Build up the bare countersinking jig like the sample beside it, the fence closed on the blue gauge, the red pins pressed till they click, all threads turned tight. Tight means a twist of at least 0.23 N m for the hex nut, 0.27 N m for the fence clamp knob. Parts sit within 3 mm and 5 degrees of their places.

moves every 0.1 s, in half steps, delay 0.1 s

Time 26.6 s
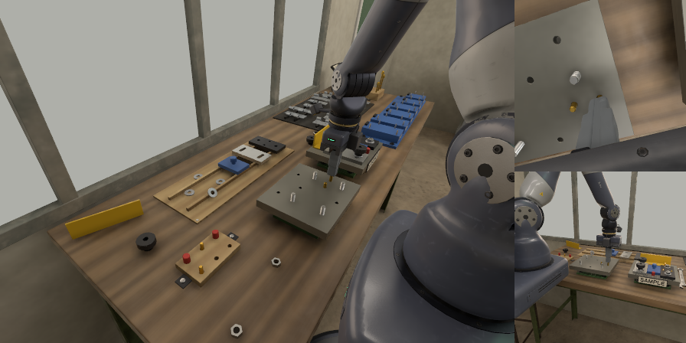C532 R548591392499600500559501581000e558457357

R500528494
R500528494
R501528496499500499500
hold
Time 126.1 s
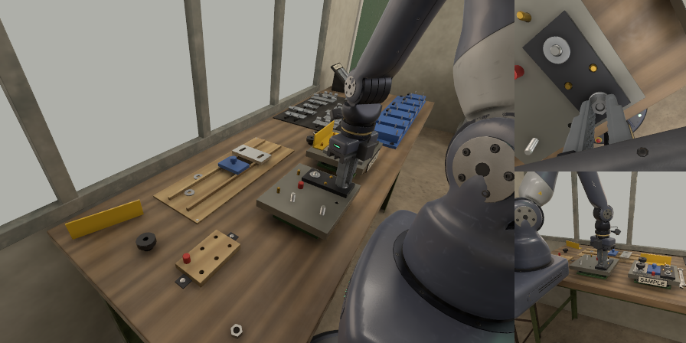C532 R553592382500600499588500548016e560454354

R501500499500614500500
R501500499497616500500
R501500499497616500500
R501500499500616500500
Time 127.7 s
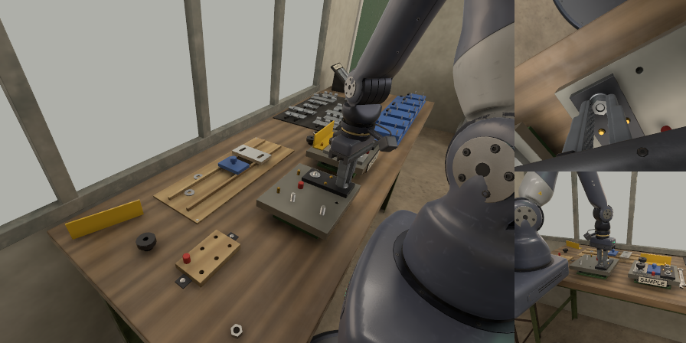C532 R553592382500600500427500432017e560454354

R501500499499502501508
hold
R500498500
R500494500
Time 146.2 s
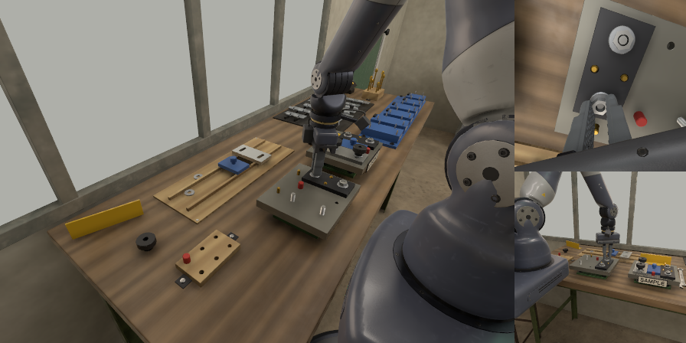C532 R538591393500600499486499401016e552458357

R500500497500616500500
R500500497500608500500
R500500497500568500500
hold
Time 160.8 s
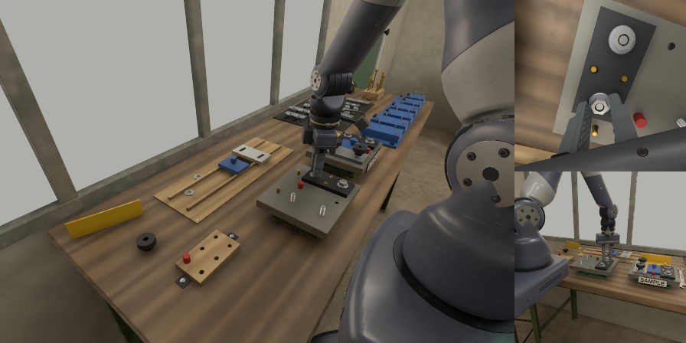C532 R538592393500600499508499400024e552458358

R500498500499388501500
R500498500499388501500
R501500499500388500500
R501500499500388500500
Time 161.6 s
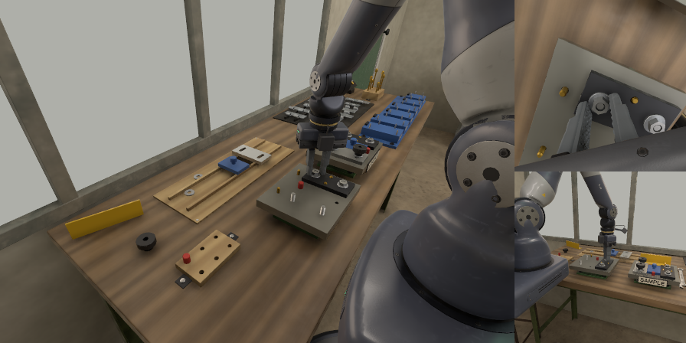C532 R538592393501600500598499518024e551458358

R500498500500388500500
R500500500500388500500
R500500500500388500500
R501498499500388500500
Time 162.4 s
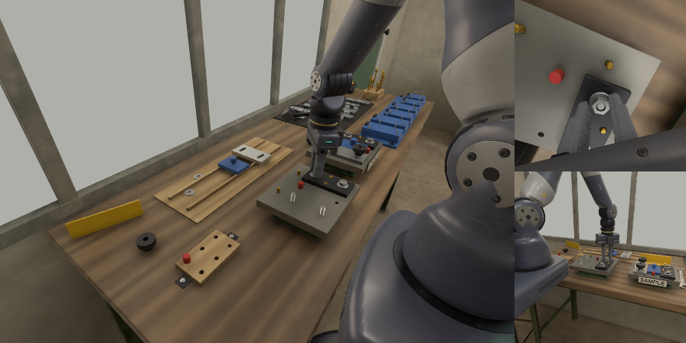C532 R538592393501600500494500600024e551458358

hold
hold
R501500499500508500500
R501500499500548500500
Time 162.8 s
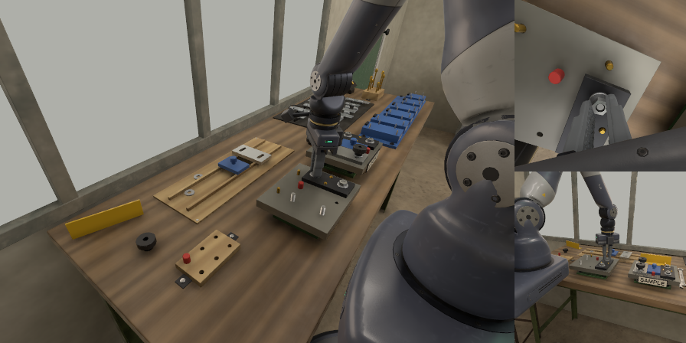C532 R538592393501600500495500600016e551458358

R501500499500592500500
R501500499500612500500
R503500497500614500500
R503500497500614500500
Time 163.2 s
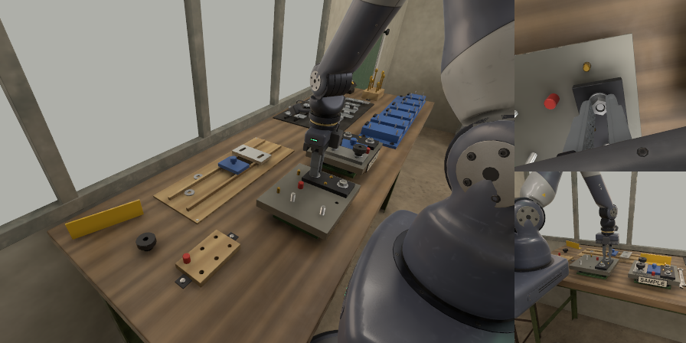C532 R538592393501600500557500582016e551458358

R503500497500616500500
R503500497500614500500
R501500496500616500500
R501500496500616500500
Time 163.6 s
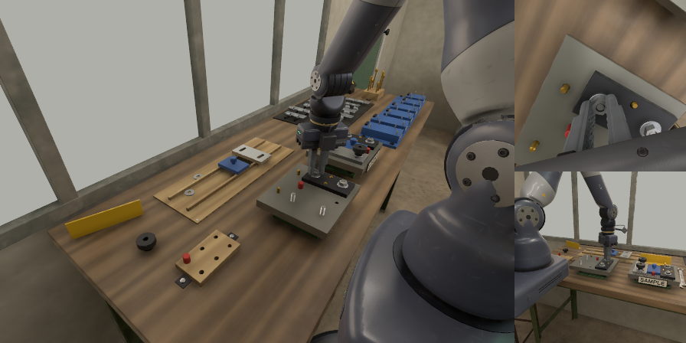C532 R538592393500600499600500509016e552458358

R500500497500616500500
R500500497500614500500
R500500497500616500500
R500500497500616500500
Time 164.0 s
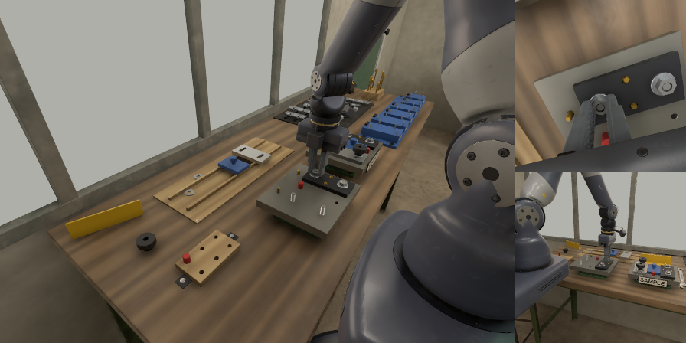C532 R538592393500600499572499430016e552458358

R500500497500616500500
R500500497500616500500
R500500497500616500500
R500500497500614500500
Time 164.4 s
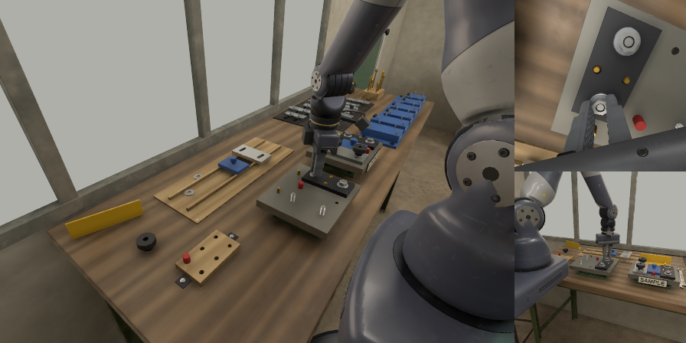C532 R538592393500600499493499400016e552458358

R500500497500608500500
R500500497500568500500
hold
hold
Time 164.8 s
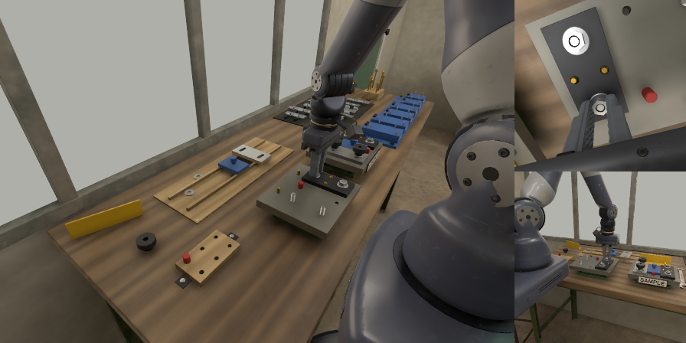C532 R538592393500600500437500422017e552458358

R499500499500504500500
hold
hold
R499500499499502501510
R499500499499502501508
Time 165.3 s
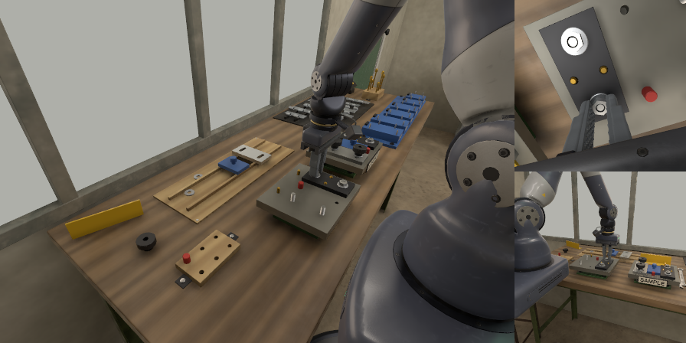C532 R538592393500600500436500423017e552458358

R500498500
hold
R500496500
R499480501500496500500
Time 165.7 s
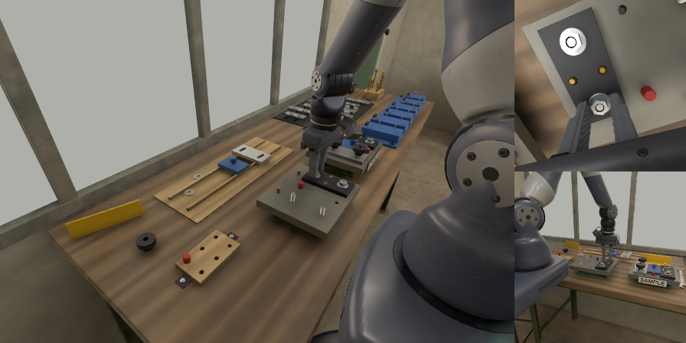C532 R538592393500600499436499423025e552458358

R494464506500486500500
R481466523500454500500
R464478540500422500540
R456490549500404500540
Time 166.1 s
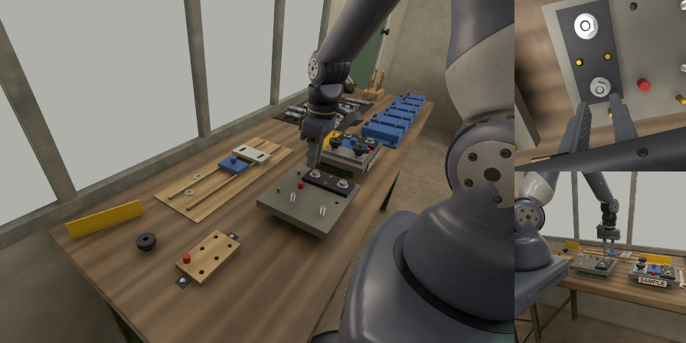C532 R535586397500600499456499410026e552456355

R456496549500400500540
R456500549500400500533
R455500551500400503500
R455502551500398503500
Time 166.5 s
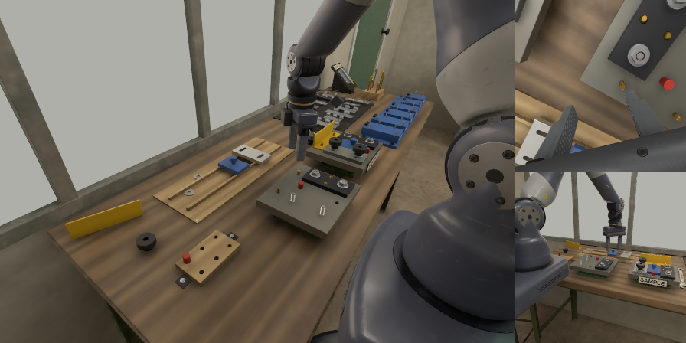C532 R525585408501600499529499404062e547460359

R456504549501398501500
R456506552500398500500
R455508551500398500500
R455510551501398501500
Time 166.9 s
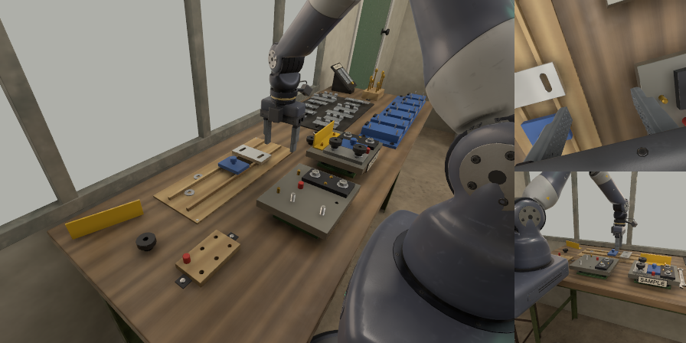C532 R515586419501600499587499452073e542467366

R456510549501398501500
R457512548500400500500
R456516549500398500500
R456522549500402503500
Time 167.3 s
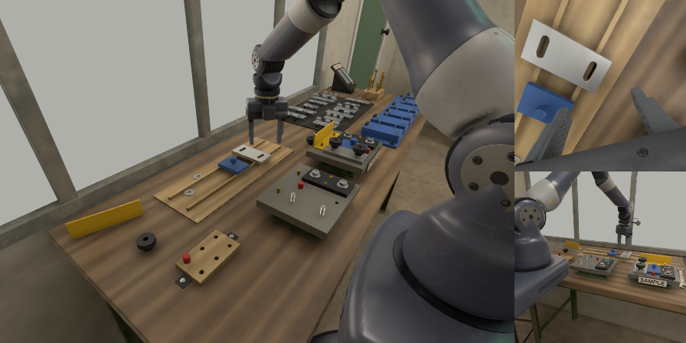C532 R505589430501600499597499526073e536476372

R459526546500406503500
R468530536501426501500
R479532525503450500500
R492524512500474500500
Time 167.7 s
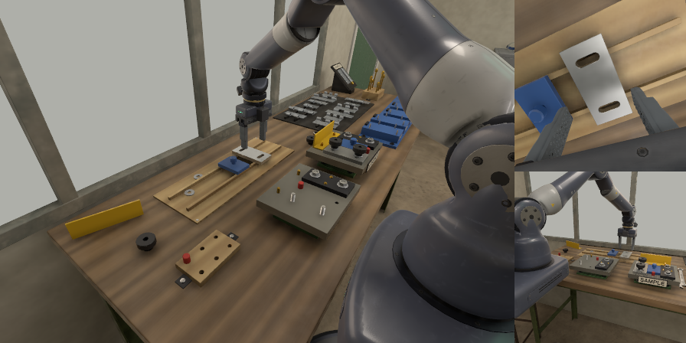C532 R496595439500600499564500577073e531488378

R499512501500492500500
hold
hold
hold
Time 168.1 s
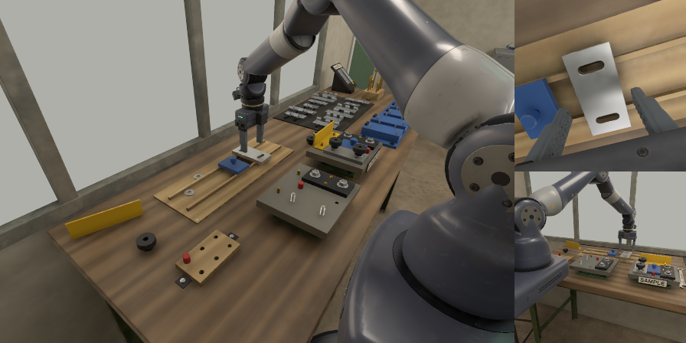C532 R496598440501600499558500581073e530491380

hold
R500510500
R499520501
R499522501
R500514500
R501516499
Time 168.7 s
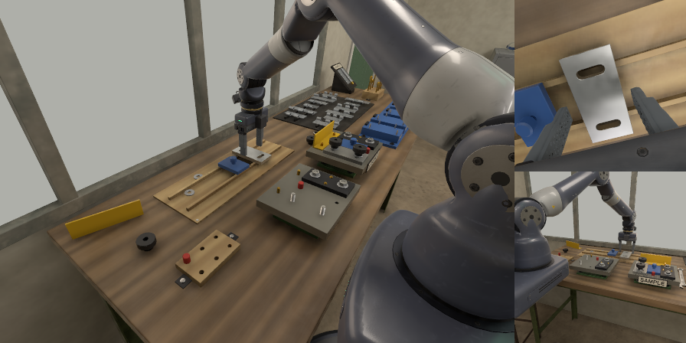C532 R495601440501600499558500581073e529494381

R501516499
R501512499
R501506499
hold
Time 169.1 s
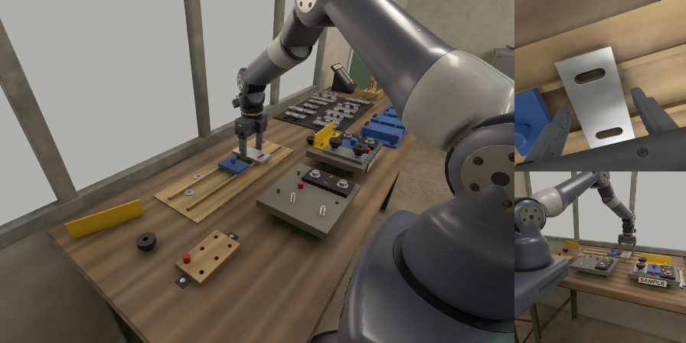C532 R495605440501600499558500581073e529496382

R501500499
R501500499500500503460
R501500499500500503460
R501498499500500500460
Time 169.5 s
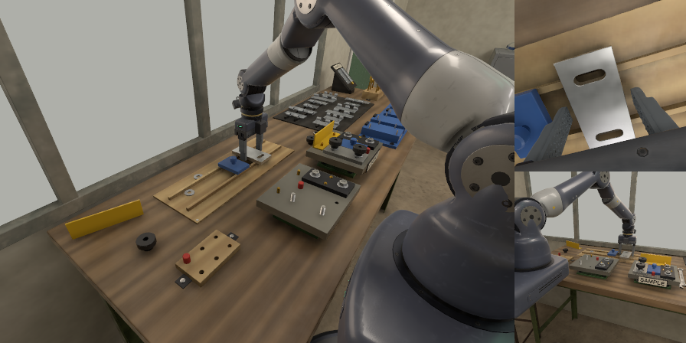C532 R495605440500600499558501581068e529496382

R501498499501500499460
R501498499500500500490
R501498499500500500490
R501498499500500500490
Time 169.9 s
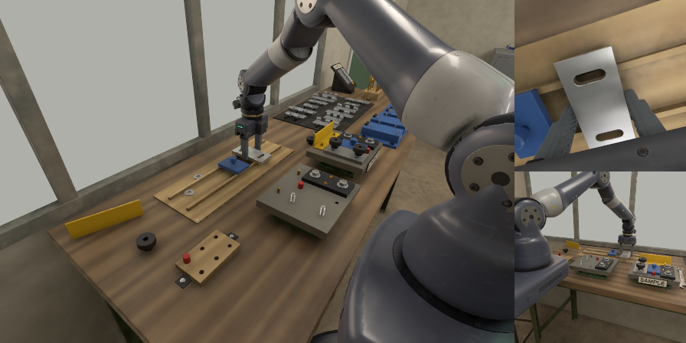C532 R495605440500600499558501581058e529496382

hold
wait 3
R505480489
R511460474
R520446453
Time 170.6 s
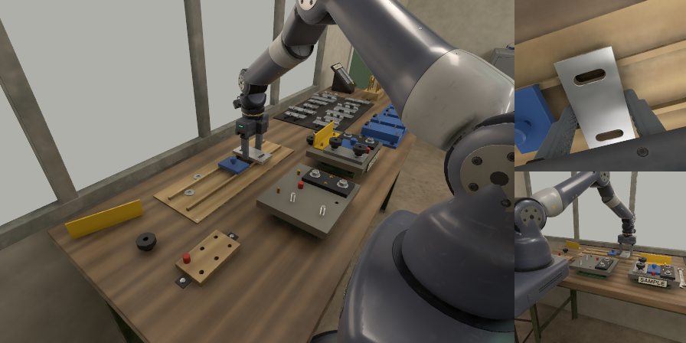C532 R496603439500600499558501581058e529495381

R531444427
R536450413
R537456409
R539464407
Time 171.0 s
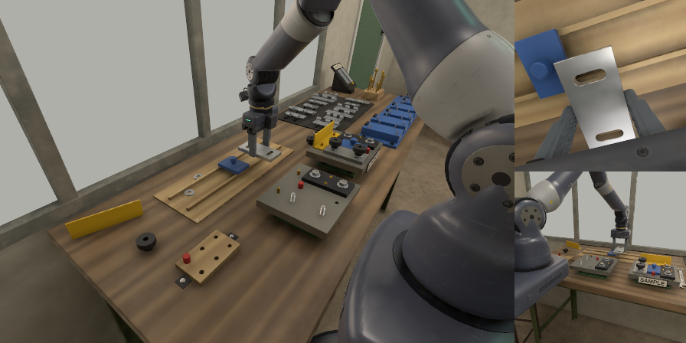C532 R503593423499600500558501581058e533478372

R539468407
R540470406
R540474406
R539476404
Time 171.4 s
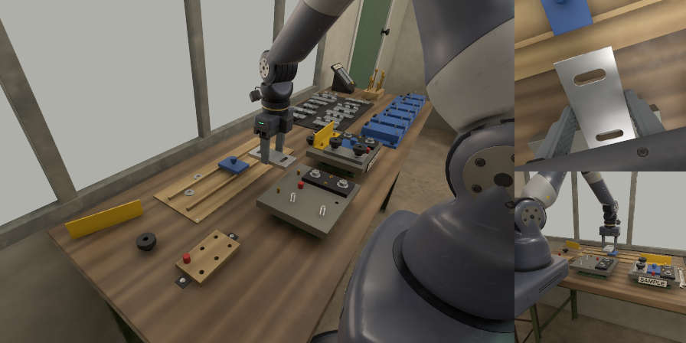C532 R511587403499600500558501581058e539464360

R539478404
R542480404
R542486404
R540492403
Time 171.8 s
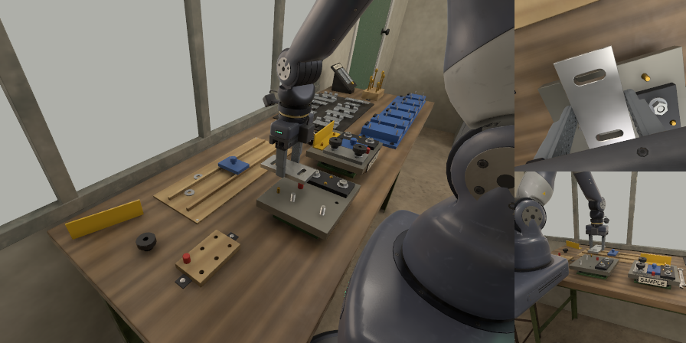C532 R520584382499600500558501581058e544454348

R539498407
R531510430
R520520456
R508516480
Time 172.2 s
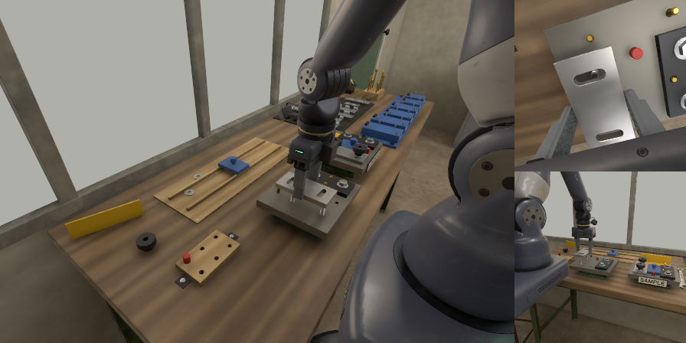C532 R527586365499600500558501581058e548450338

R503508491
R501502499
hold
hold
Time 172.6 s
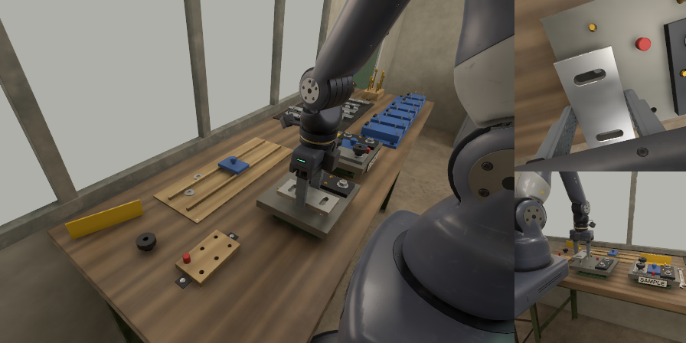C532 R528588363500600499558501581058e546451340

hold
R501500501
R501504501
R500506500
R500508500
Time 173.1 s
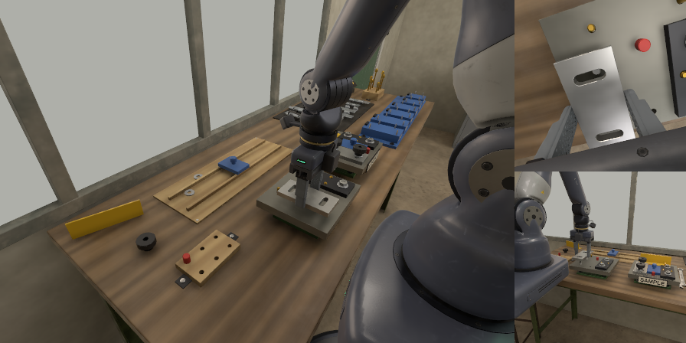C532 R528589363500600499558501581058e546451341

R500510500
R500512500
R501514499
R501514499
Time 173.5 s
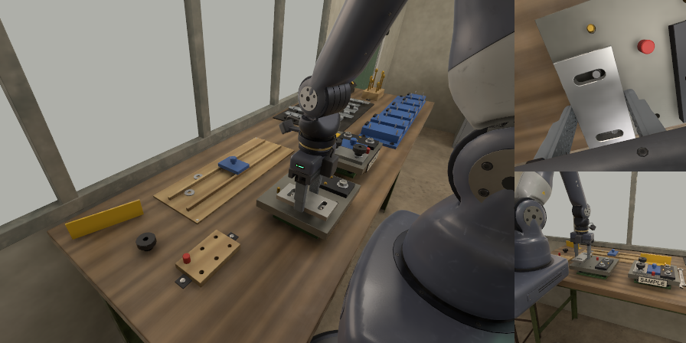C532 R528592363500600499558501581058e543453344

R503514500
R501512501
R500506500
hold
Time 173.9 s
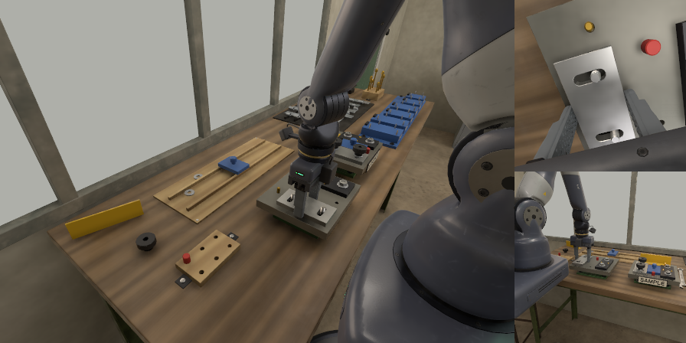C532 R528596363500600499558501581058e541456347

hold
hold
R501502499500502500510
hold
hold
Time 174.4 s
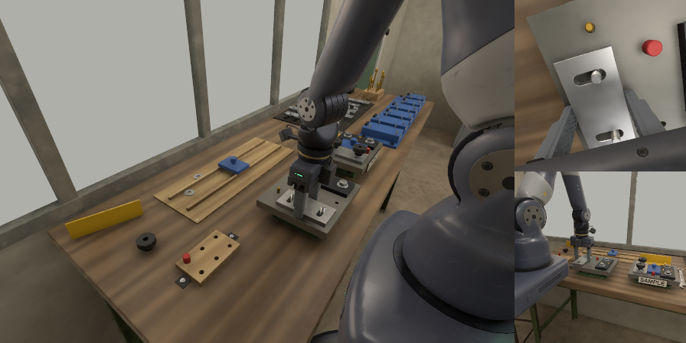C532 R528596363500600499559501581059e541456347

hold
R501486501
R501464501
R488448519
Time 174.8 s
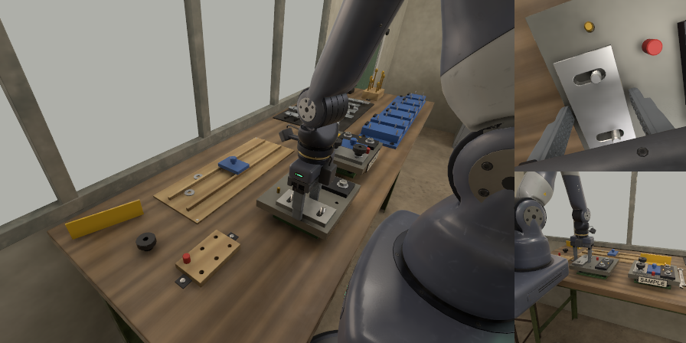C532 R528595363500600499559501581068e541455347

R464448546
R445458572500500500467
R438474582
R436484588500502500500
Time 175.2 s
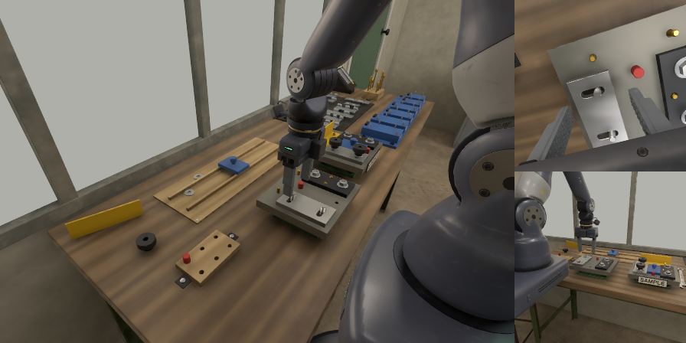C532 R521585372500600500559501581066e545452342

R436492588
R434496586
R433500588500502500500
R436504585
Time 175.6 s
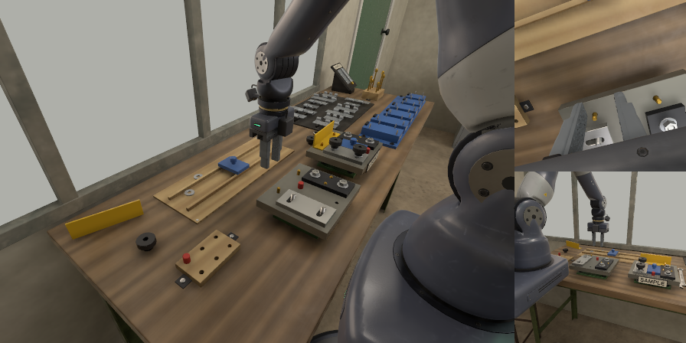C532 R506582391500600499560501580035e538458350

R436508585
R437512584503502500500
R437520586
R448528572
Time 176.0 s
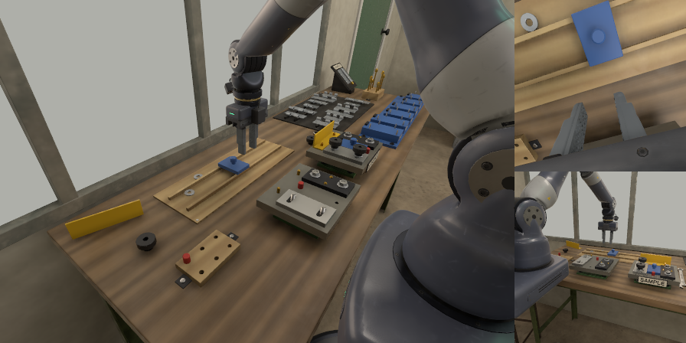C532 R492584410501600499561500579035e530470361

R463534550
R479528527
R493518510
R499508501
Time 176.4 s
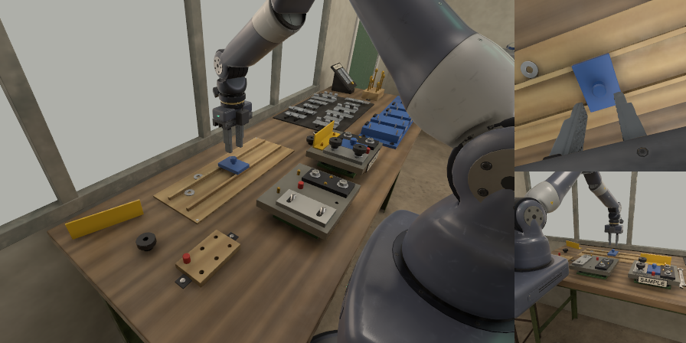C532 R483591422501600499561500579035e524482369

hold
R501498499
hold
hold
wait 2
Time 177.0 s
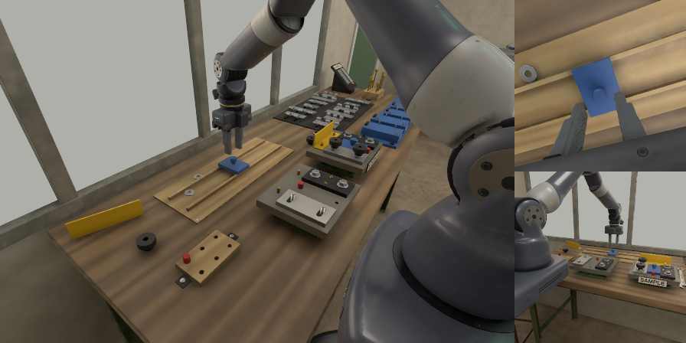C532 R483592422500600500561500579035e524482369

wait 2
R500508500499496501500
R497520500499494501500
R499528501
R500528500
R500524500
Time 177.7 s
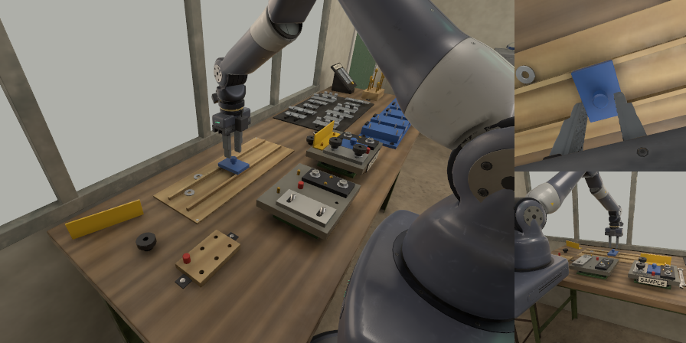C532 R482596422500600499559501581035e523485371

R501520499
R501514499
R501506499
hold
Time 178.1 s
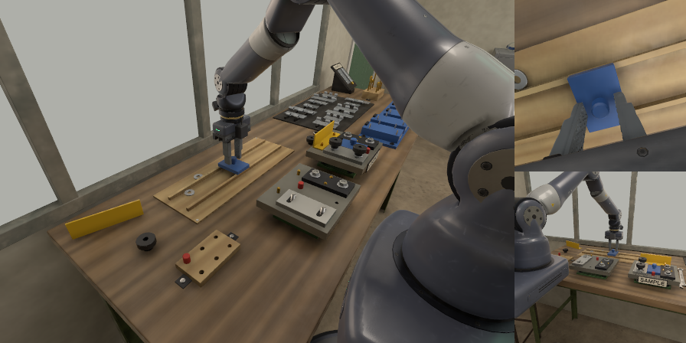C532 R482601422500600499559501581035e522488372

R501500499500500500465
hold
hold
hold
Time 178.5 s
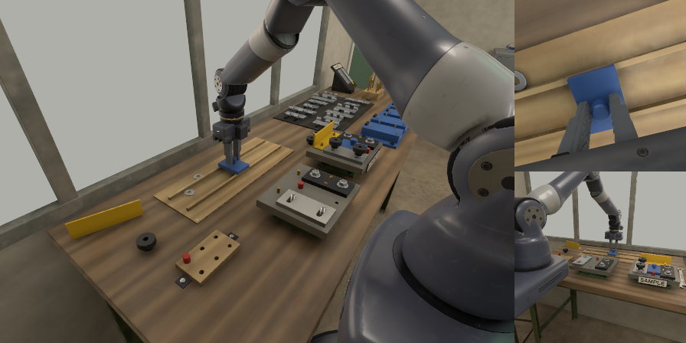C532 R482601422500600499559501581020e521488372

hold
hold
R510478493
R521460484
R540448466
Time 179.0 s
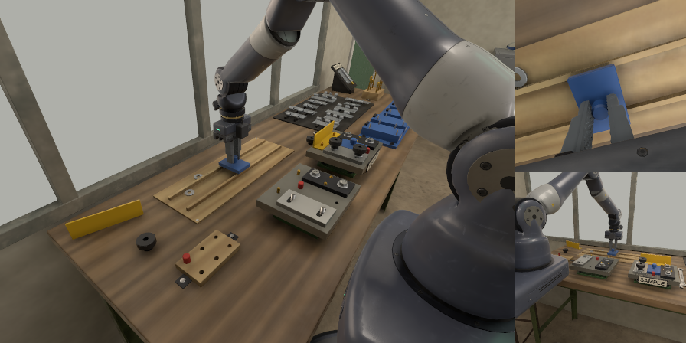C532 R483598421500600499559501581019e522487372

R560450449
R572452439
R576460434
R578466433
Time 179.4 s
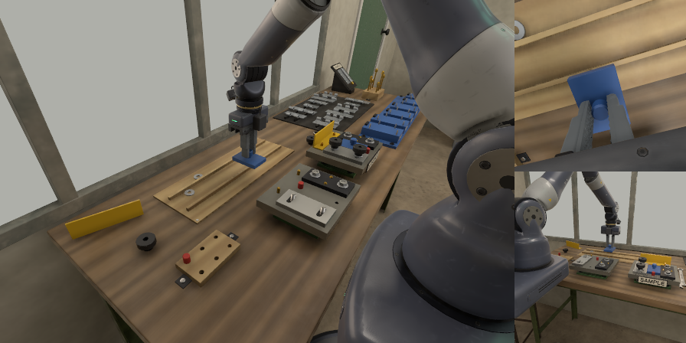C532 R496589411500600500559501581019e530472364

R579470432
R578474433
R578478433
R579482432
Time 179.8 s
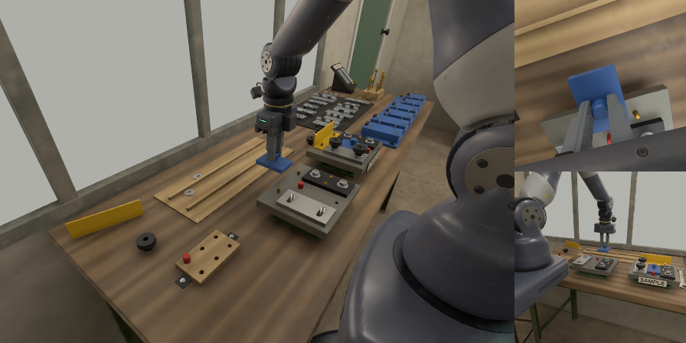C532 R513583396500600499559501581019e540459354

R580486433
R579492432
R576500434
R561512448
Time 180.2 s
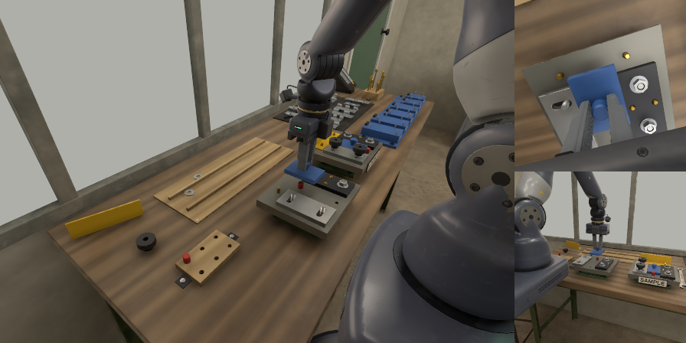C532 R530581381500600499559501581019e550451344

R540522466
R518520484
R504512496
R500504500
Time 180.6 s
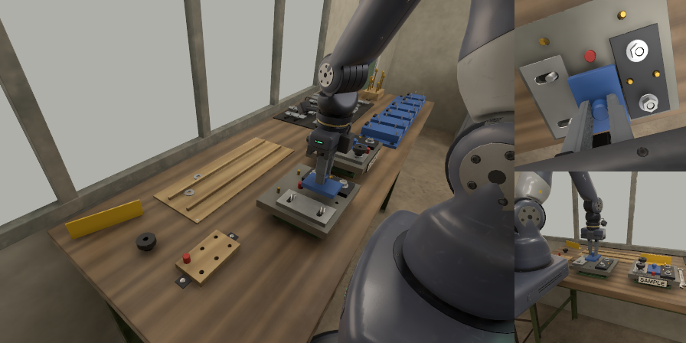C532 R537585375500600499559501581019e553450343

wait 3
R500500500
hold
R499500501
hold
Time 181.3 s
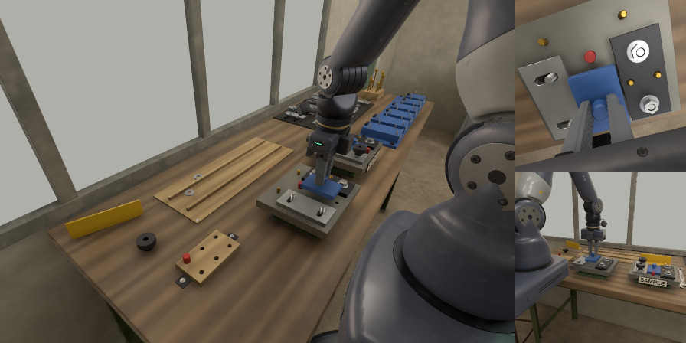C532 R537586375500600499559501581019e553451344

hold
hold
R500508500
R500516500
R499520501
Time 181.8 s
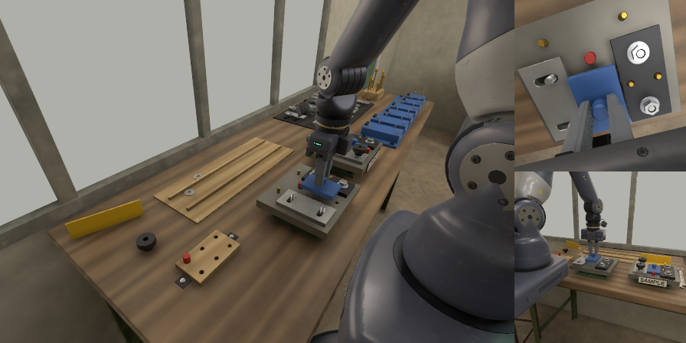C532 R537587375500600499559501581019e552451345

R499518499
R500514500
R501512499
hold
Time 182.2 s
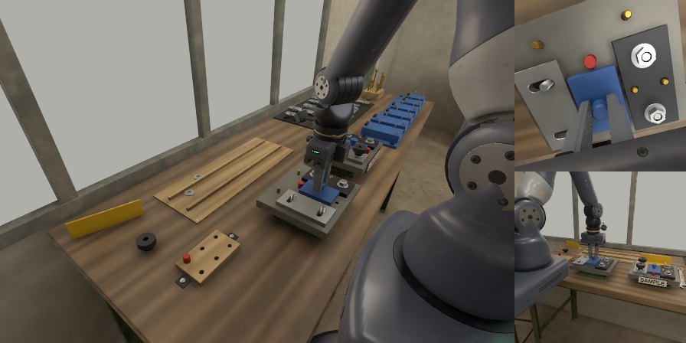C532 R537591375500600499559501581019e550453349

R500502500
R500500503
R499500507
R499500507
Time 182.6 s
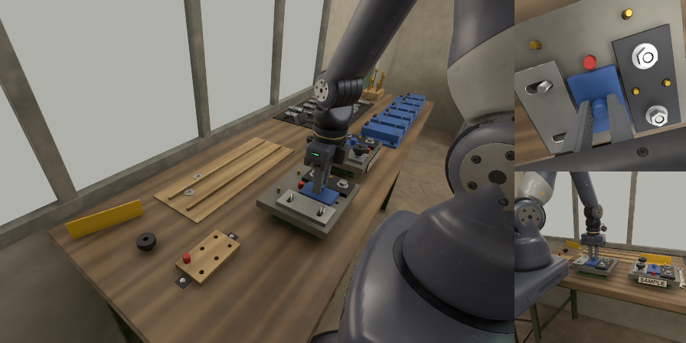C532 R537592376500600499559501581019e550454350

R500500506
hold
hold
hold
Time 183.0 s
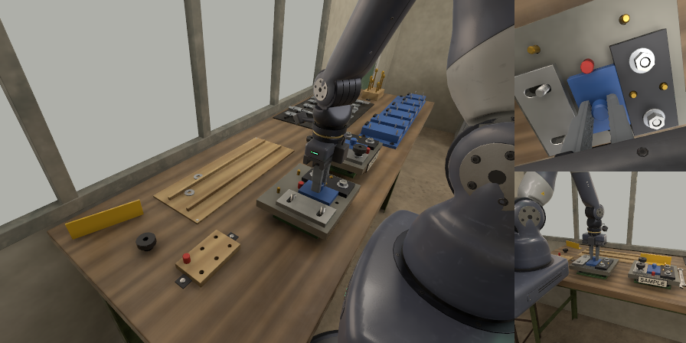C532 R537592377500600499559501581019e550454351

R501500501501500501510
hold
R501500499500500500500
hold
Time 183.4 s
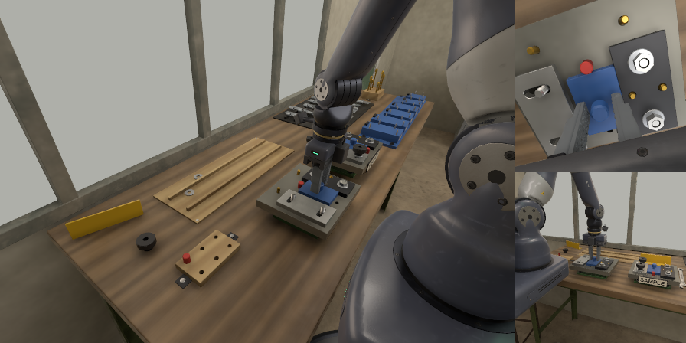C532 R537592377499600500559501581029e550454351

R500490500
R500470500
R493452487
R479446467
